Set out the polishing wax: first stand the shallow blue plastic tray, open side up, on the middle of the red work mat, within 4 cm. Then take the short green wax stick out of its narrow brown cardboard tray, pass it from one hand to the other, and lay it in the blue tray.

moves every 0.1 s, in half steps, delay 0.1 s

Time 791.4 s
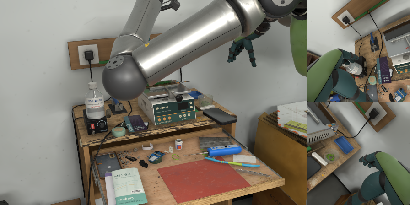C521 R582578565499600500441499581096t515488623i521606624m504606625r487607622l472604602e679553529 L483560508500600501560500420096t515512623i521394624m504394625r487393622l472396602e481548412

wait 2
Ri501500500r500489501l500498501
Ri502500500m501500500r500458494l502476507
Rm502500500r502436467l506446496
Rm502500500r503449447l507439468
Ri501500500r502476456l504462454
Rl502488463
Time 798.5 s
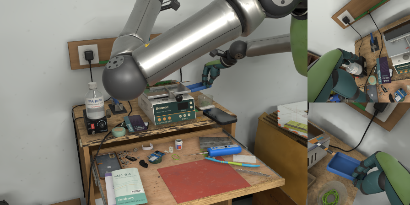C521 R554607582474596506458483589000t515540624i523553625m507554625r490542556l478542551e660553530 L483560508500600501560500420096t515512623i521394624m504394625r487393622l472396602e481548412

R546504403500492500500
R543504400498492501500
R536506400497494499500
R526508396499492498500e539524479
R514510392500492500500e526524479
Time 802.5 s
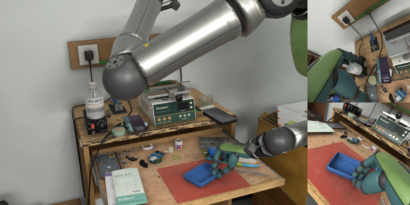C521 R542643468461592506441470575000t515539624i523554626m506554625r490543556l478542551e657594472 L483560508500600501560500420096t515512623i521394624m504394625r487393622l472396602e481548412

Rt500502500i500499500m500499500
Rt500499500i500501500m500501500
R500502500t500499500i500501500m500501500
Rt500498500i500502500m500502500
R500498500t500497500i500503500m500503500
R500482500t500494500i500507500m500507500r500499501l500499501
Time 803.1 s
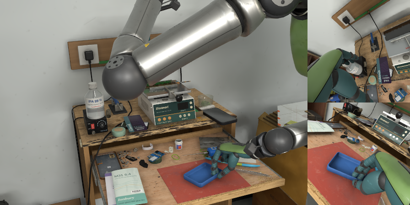C521 R542644468461592506441470575003t515537624i524556626m506555625r490543556l478542551e657594472 L483560508500600501560500420096t515512623i521394624m504394625r487393622l472396602e481548412

R500462500499502498500t500489500i500512500m500512500r500497503
R498440501497504497500t500485500i500515500m500515500r500498506l501498505
R499422503496506495500t500482500i500517499m500517500l501499504e491498505
R502414516493510494500t500481500i500517499m500517500l501499506e487496511
R505414535493514492500t500481500i500518500m500518500r500500502e484494515
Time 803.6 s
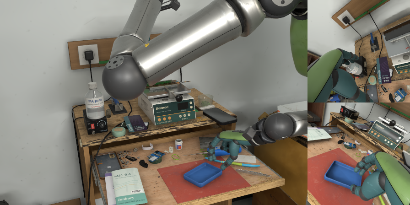C521 R542629469464593505443474578041t515519625i524575625m506575625r490540562l479540555e656594473 L483560508500600501560500420096t515512623i521394624m504394625r487393622l472396602e481548412

R511424556493514492500t500481500i500518500m500518500r500500502l500499504e490492523
R516436573493512494500t500482500i500518500m500518500r500500502l500500502e496490534
R518452585493510494500r500500502l500500501
R519458589493510494500r500500502
R520460591495510493500
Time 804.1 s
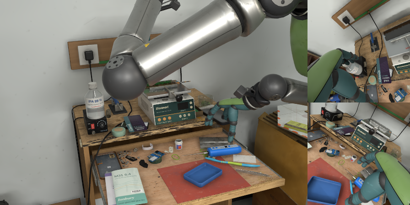C521 R546611487470595502451483585093t515493624i524601625m506600625r490540565l478539559e655591482 L483560508500600501560500420096t515512623i521394624m504394625r487393622l472396602e481548412

R518462590495510493500e497482546
R512464592493510494500e493478548
R507466596493510494500e487478544
R498472595493512494500e477476541
R488476597493512494500e469468546
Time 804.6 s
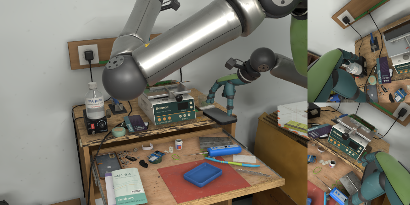C521 R550601512476597498459491591094t515492624i524601625m506601625r490540566l479539559e652586494 L483560508500600501560500420096t515512623i521394624m504394625r487393622l472396602e481548412

R477484597493512494500e467452569
R472492594495512493500e470434584
R471510580495510493500e473436575
R471528563496508495500e476446554
R478540537e484464532
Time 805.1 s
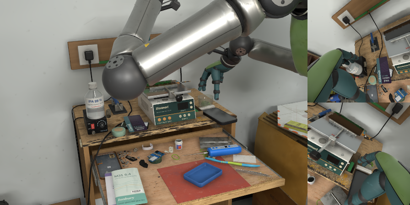C521 R543600536482598495468499595094t515492624i524601625m506601625r490540566l479539559e644571512 L483560508500600501560500420096t515512623i521394624m504394625r487393622l472396602e481548412

R486548514500502500500e494480517
R492544501e499486513
R494534500e499486513
R497520499e499492509
hold
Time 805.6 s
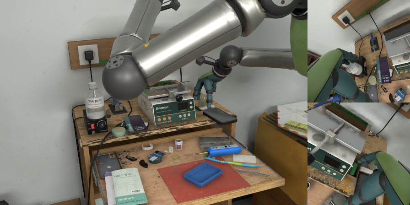C521 R540611540482598494469500595094t515492624i524601625m506601625r490540566l479539559e643566516 L483560508500600501560500420096t515512623i521394624m504394625r487393622l472396602e481548412

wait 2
Rm500499500
Rt500499500i497501500m499486499
Rt500497499i494503499m499458484
Rt500496499i493503499m500447461
Ri494503499m501461454
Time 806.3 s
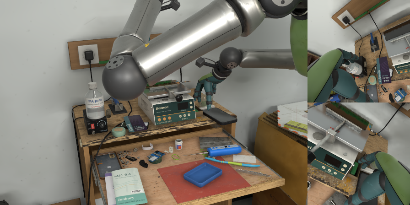C521 R540611539482598494469500595082t515490624i519603625m505571617r490540566l479539559e643566516 L483560508500600501560500420096t515512623i521394624m504394625r487393622l472396602e481548412

Rm501484466
hold
Rm500499495
hold
R500508500
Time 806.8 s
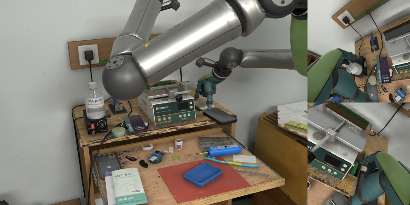C521 R540611539482598494469500595071t515488623i515604624m506544575r490540566l479539559e643566516 L483560508500600501560500420096t515512623i521394624m504394625r487393622l472396602e481548412

R497522499e497490508
R495530498e495482515
R493530498e492482514
R495528498e492488507
R497520497e496496501
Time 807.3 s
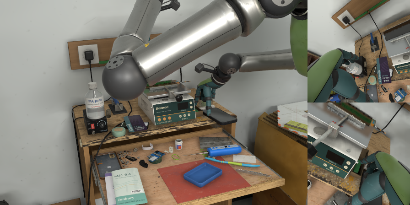C521 R539617539482598495469500595071t515488623i515604624m506544574r490540566l479539559e641563518 L483560508500600501560500420096t515512623i521394624m504394625r487393622l472396602e481548412

R497510503498500501500
R495504510
R496502517
R495502521
R495502521i500503499
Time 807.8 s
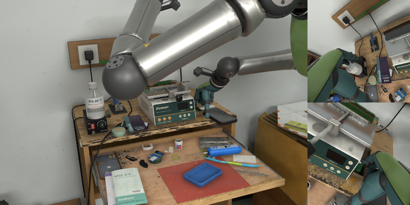C521 R538619541481598494469500595071t515488623i515604624m506544574r490540566l479539559e640562518 L483560508500600501560500420096t515512623i521394624m504394625r487393622l472396602e481548412

R496502519
R497502514
hold
hold
hold
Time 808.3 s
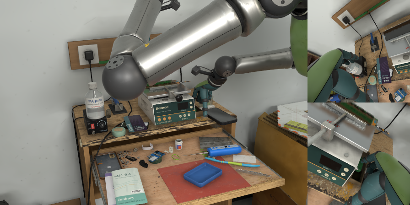C521 R537619545481598494469500595072t515488623i515607623m506544574r490540566l479539559e639562518 L483560508500600501560500420096t515512623i521394624m504394625r487393622l472396602e481548412

hold
Ri501499500
R500500500
R501492502t500506501i500493502
R502480506t500511501i499488502
R500478517t500512501i499484502
R494486530t500513500i500486500e493476516
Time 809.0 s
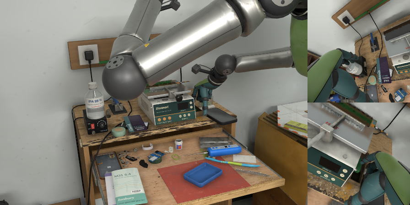C521 R537617546481598494469500595060t515496624i515598625m506544574r490540566l479539559e640560519 L483560508500600501560500420096t515512623i521394624m504394625r487393622l472396602e481548412

R488492537t500506500i500497500e486464520
R490496536t500507500i500495500m500500499l500500499e484470515
R493498531i500496500m500500499l501500500e487484505
R491500527t500504500e487490501
R492500523t500509500i500492500m500500498r500500498l500500499
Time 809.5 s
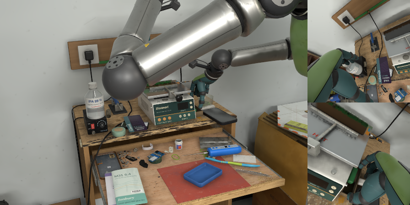C521 R535615555482598494469500595042t515507624i515585625m506544574r490540566l479539559e636554522 L483560508500600501560500420096t515512623i521394624m504394625r487393622l472396602e481548412

R496500517t500501500i500497500m500500501r500500501l500500501
R497500510i500501500m500500501r500500501
Rt500497500r500500501l500500501
hold
hold
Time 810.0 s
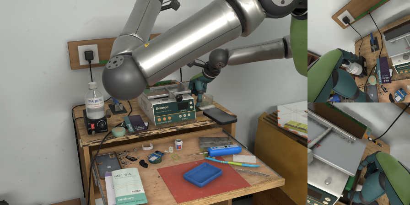C521 R534615558482598494469500595039t515509624i515584625m506544574r490540566l479539560e634553522 L483560508500600501560500420096t515512623i521394624m504394625r487393622l472396602e481548412

R497516499502498499500
R494532496
R493532494501498502500
R497524497
R498514501
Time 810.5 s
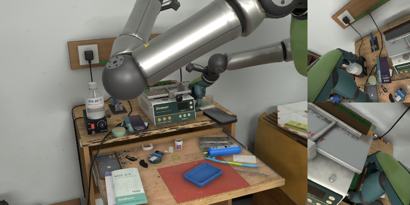C521 R533621557481598494468500595040t515509624i515584625m506544574r490540566l478539560e632556519 L483560508500600501560500420096t515512623i521394624m504394625r487393622l472396602e481548412

hold
hold
hold
Rt500505500i500495500
hold
Rt500505500i500495500
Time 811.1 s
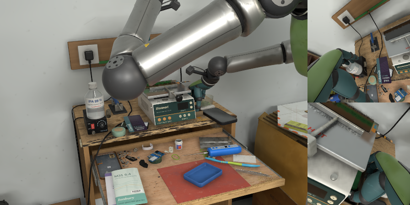C521 R532622557481598494468499595035t515512624i515581625m506544574r490540566l478539560e632556519 L483560508500600501560500420096t515512623i521394624m504394625r487393622l472396602e481548412

Rt500504500i500495500
Rt500503500i500495500
Rt500503500i500495500
Ri500497500
Rt501507499i501494499m500500498r500500498l500500498
Rt501512498i501490498m500500497r500500497l501500497
Rm500500497r500500497
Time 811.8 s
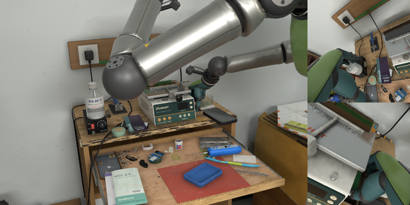C521 R532622557481598494468499595029t515516624i515576625m506544572r490540564l479539558e632556519 L483560508500600501560500420096t515512623i521394624m504394625r487393622l472396602e481548412

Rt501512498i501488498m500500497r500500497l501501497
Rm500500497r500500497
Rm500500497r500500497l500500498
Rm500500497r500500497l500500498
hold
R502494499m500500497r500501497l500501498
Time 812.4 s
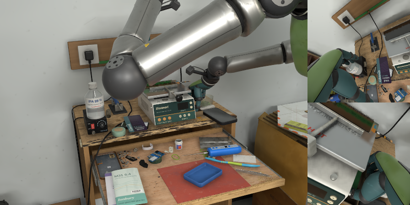C521 R532622557481598494468499595029t515516624i515576625m506544567r490540560l479540554e632556519 L483560508500600501560500420096t515512623i521394624m504394625r487393622l472396602e481548412

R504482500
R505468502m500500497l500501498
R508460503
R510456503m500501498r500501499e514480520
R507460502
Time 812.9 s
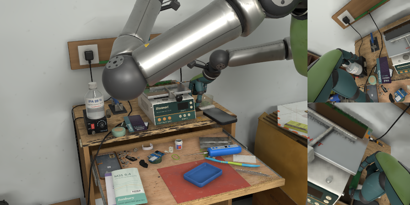C521 R534614558481598494468499595028t515517624i515576625m506544563r490541557l478541552e636553523 L483560508500600501560500420096t515512623i521394624m504394625r487393622l472396602e481548412

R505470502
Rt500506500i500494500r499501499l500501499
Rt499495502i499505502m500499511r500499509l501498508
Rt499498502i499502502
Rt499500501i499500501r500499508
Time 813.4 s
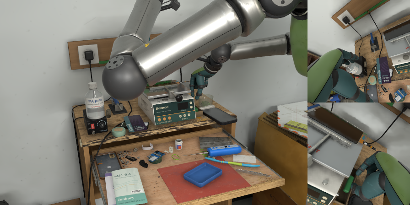C521 R535610558481598494468499595014t515526624i516566625m506543568r490541561l479540555e637552524 L483560508500600501560500420096t515512623i521394624m504394625r487393622l472396602e481548412

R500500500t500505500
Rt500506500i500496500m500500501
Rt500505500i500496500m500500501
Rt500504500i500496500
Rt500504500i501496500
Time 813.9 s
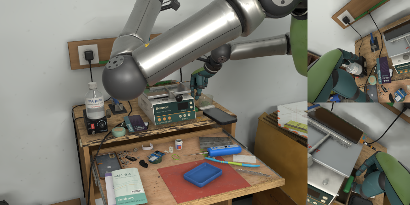C521 R535610558481598494468499595007t515531624i515563625m506543574r490540566l479539559e637552524 L483560508500600501560500420096t515512623i521394624m504394625r487393622l472396602e481548412

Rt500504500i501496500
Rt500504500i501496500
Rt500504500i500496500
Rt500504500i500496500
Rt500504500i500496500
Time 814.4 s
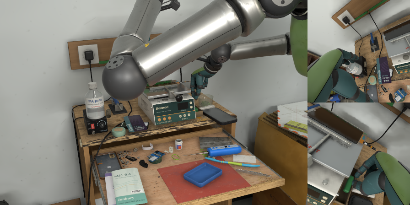C521 R535610558481598494468499595000t515538624i516556625m506543574r490540566l479539559e637552524 L483560508500600501560500420096t515512623i521394624m504394625r487393622l472396602e481548412

Rt500504500i501495500
R500502500t499493500i499506500
R500504500501500497500t500487500i499513500
R499506498t500482500i499518500
R499508498501500497500t500481500i499519500
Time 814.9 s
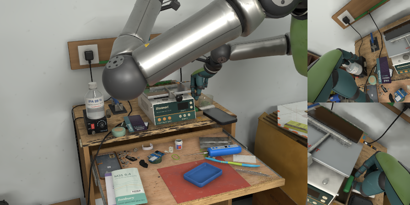C521 R535611558482598495468499595011t515529625i516565626m506544574r490540566l479539559e636552524 L483560508500600501560500420096t515512623i521394624m504394625r487393622l472396602e481548412

R500510500501500497500t500481500i500519500
R500508500500500496500t500486500
R499508498i500508500
R499508498501500497500
R500508500501500497500
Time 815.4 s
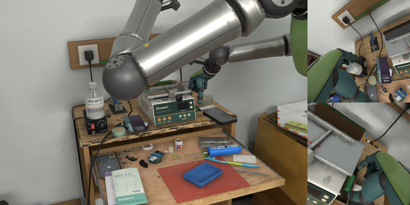C521 R535613558485599495468500595040t515509625i515584626m506544574r490540566l479539559e635552523 L483560508500600501560500420096t515512623i521394624m504394625r487393622l472396602e481548412

R500506500501500497500
R500506500
R499504498501500497500
R499504498
R500504500499500498500
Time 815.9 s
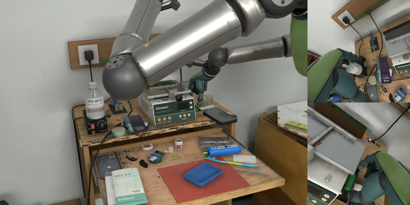C521 R535614558487599496468499595040t515509625i515585626m506544574r490540566l479539559e633553522 L483560508500600501560500420096t515512623i521394624m504394625r487393622l472396602e481548412

R500504500499500498500
R500504500
hold
hold
hold
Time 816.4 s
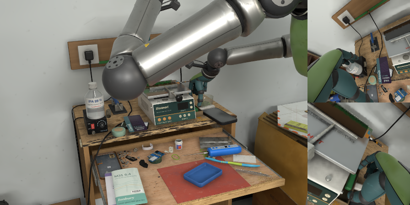C521 R535615558488599496468500595040t515509625i515585626m506544574r490540566l479539559e633553522 L483560508500600501560500420096t515512623i521394624m504394625r487393622l472396602e481548412

R497512499
R497522499
R495524498
R496522500502498499500
R497520499
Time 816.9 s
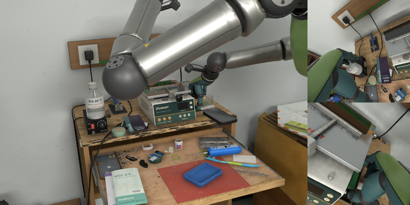C521 R534620557488599496467500594040t515509625i515585626m506544574r490540566l479539559e631554520 L483560508500600501560500420096t515512623i521394624m504394625r487393622l472396602e481548412

R497514499500500500500
hold
R500502500
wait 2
Rt500504500i500499500
Rt500506500i500497500
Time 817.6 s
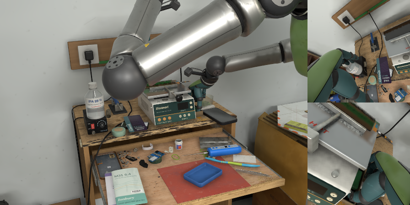C521 R534622557488599496467500594040t515510625i515585626m506544574r490540566l479539559e630555519 L483560508500600501560500420096t515512623i521394624m504394625r487393622l472396602e481548412

Rt500506500i500496500
hold
Rt500503500i500496500
Rt500503500i500495500
Rt500503500
Rt500500499i500499500
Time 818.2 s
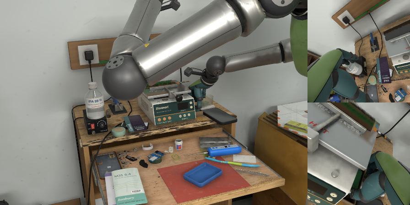C521 R534622557488599496467500594030t515516625i515579626m506544574r490540566l479539559e630555519 L483560508500600501560500420096t515512623i521394624m504394625r487393622l472396602e481548412

Rt500505499i500495499m500500499r500500499l500500499
Rt501510499i501491499m500500497r500500497l500500497
Rt501512498i501489498
Rt501511499m500500497r500500497
Rt501512498i501488498m500500497r500500497l501501498
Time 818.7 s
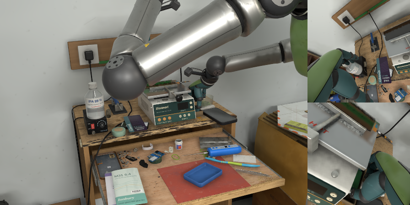C521 R534622557488599496467500594028t515517624i515577625m506544571r490540562l479539557e630555519 L483560508500600501560500420096t515512623i521394624m504394625r487393622l472396602e481548412

Rm500500497l501501498
Rm500500497r500500497l501501498
R500498500m500500497l500500498
R503488501m500500497r500501497l500500498
R503476501
R505464502m500500497r500501498l500501498e511482517
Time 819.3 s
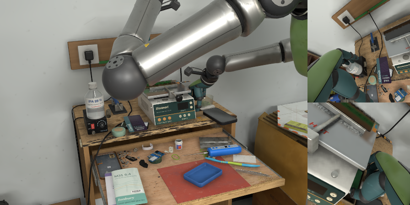C521 R534620557488599496467500594028t515517624i515577625m506544566r490541558l479540553e631554520 L483560508500600501560500420096t515512623i521394624m504394625r487393622l472396602e481548412

R504456500
R505456502
R504464500m500501499r499501499l500501499
R501480502
R500494500
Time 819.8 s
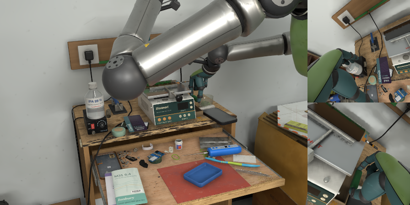C521 R535610558488599496467499594028t515517624i515577625m506544563r490542557l478542551e634551524 L483560508500600501560500420096t515512623i521394624m504394625r487393622l472396602e481548412

hold
hold
hold
Li499500500m500507500r500502500
Li497500500m500533494r500520501l501508504
Li495500500m501555473r501552487l503537506
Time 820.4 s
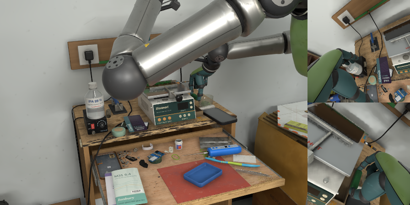C521 R535610558488599496467500594029t515517624i515577625m506545563r490542556l478542551e634551524 L483560508500600501560500420096t515512623i520394624m504405625r487399622l472397603e481548412

Li495500500m502551457r502563458l507561486
Lm502528460r502543447l506554460
Lm501509478r502515460l505528455
Lm500502492r501501486l501504473
Lm500501495r500500498l500500491
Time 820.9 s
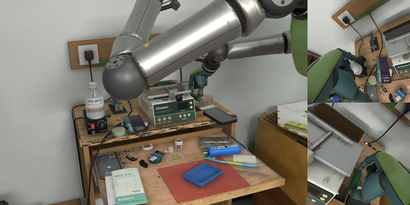C521 R535610558488599496467500594029t515517624i515577625m506545563r490542556l478542551e634551524 L483560508500600501560500420072t515512623i515395624m506456579r490460569l479462565e481548412

R500498500 Lt500499501i500506502m500500496r500500497l500499495
R503478501 L507504497505504496500t500493502i500513502
R505454502 L515508494514510492500t500488501i500516501
R509444495497502503500e519474522 L522514491521514488500t500486501i500512500
R511446483493502509500e529466530 L526518490525516486500i500509499
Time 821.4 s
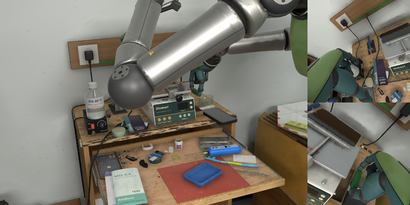C521 R536603558488599496467500594029t515517624i515577625m506545563r490542556l478542551e635549525 L485561507504600508556504417057t515505624i515410626m506456575r490460566l479461560e484553409

R512460476488504518500e539480523 L530518488527518485500i500511500
R511474474482508524500 L530518488526518484500t500497498i500512500
R510484470479508528500 L531520490528520483500t500492499i500512500
R511490468479508528500 L529520491528520485500t500489500i500505500
R512492463479508528500 L528520489528518485500t500488500i500504500
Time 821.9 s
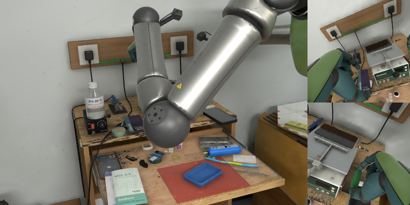C521 R538594549465592482472509596029t515517624i515577625m506545563r490542556l478542551e649549530 L495566505524592532540520411033t515490624i515426625m506456575r490460566l479461560e505572396

R510494460479508528500 L530520488528518483500t500489500
R509494458480506527500 L531520490528518483500t500496500i500508499m500500499l500500499
R510496460480506527500e543534483 L529522491528518483500t500501500i500501500m501500500l501500500
R510498460479508528500e542536482 L529520491528520483500t500498500m501500500
R509500462479508528500 L529520491527520485500t501489498i501508498m500500499r500499499l500500499
